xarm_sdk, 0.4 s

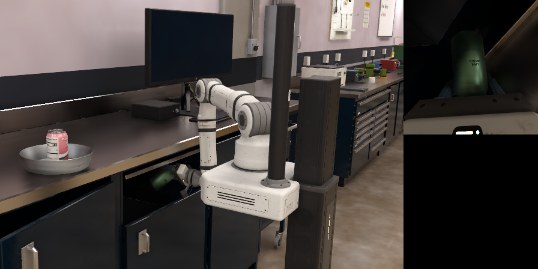R 584 -217 842, 100 1 3, -3 71 70, 64. Camera -617 1513 1453, 50 -84 -21, -86 -51 3
arm.set_servo_cartesian([584.3, -217.2, 841.6, 87.5, 45.2, 88.6])
arm.set_gripper_position(493)

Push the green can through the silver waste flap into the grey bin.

arm.set_servo_cartesian([584.5, -217.2, 841.6, 87.2, 44.9, 88.1])
arm.set_gripper_position(466)
